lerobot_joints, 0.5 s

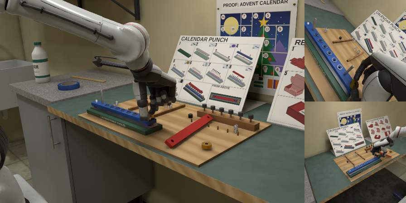R joints 23 -8 123 28 50 -85, 532 -71 913, 4 1 -100, 92 39 4, 10, tips 21 44 154, 28 86 157, 9 63 98, -14 59 88, -31 58 80. Torso joints 363. Base. Camera -57 -750 1229, 63 72 -28, 74 -67 -5
{"j1.pos": 22.8, "j2.pos": -8.1, "j3.pos": 123.3, "j4.pos": 28.3, "j5.pos": 50.2, "j6.pos": -84.6, "grip.pos": 7, "thumb_x.pos": 20.5, "thumb_y.pos": 43.9, "thumb_z.pos": 154.5, "index_x.pos": 27.8, "index_y.pos": 86.1, "index_z.pos": 156.8, "middle_x.pos": 9.3, "middle_y.pos": 63.4, "middle_z.pos": 98.3, "ring_x.pos": -13.7, "ring_y.pos": 58.9, "ring_z.pos": 88.3, "little_x.pos": -30.9, "little_y.pos": 57.9, "little_z.pos": 79.8, "t1.pos": 362.6, "forward.pos": 0.0, "left.pos": 0.0, "turn_left.pos": 0.0}

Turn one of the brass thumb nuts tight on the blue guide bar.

{"j1.pos": 22.7, "j2.pos": -8.2, "j3.pos": 123.5, "j4.pos": 28.3, "j5.pos": 50.1, "j6.pos": -84.4, "grip.pos": 12, "thumb_x.pos": 21.5, "thumb_y.pos": 39.1, "thumb_z.pos": 153.6, "index_x.pos": 28.5, "index_y.pos": 90.8, "index_z.pos": 156.0, "middle_x.pos": 9.3, "middle_y.pos": 63.5, "middle_z.pos": 97.9, "ring_x.pos": -13.7, "ring_y.pos": 58.9, "ring_z.pos": 88.3, "little_x.pos": -30.6, "little_y.pos": 57.9, "little_z.pos": 79.9, "t1.pos": 362.6, "forward.pos": 0.1, "left.pos": 0.0, "turn_left.pos": 0.0}
